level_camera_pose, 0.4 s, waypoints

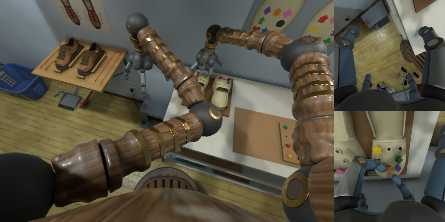R 244 753 722, 0 100 1, -42 -1 91, 26, tips 0 -23 163, 145 0 158, 0 23 163, -144 0 159. L -108 599 534, 0 100 0, 100 0 -4, 195, tips 0 110 179, 110 0 179, 0 -110 179, -110 0 179. Base. Camera 857, 0 88 48, 100 0 0
R561688430500600501458499591026t500500500i500500500m500500500r500500500 L473650383500600500600500496195t500500500i500500500m500500500r500500500 B500500500

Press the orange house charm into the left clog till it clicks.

R558690434500600500458500591025t500501500i501500499r499500499 L473650384500600500600500496195
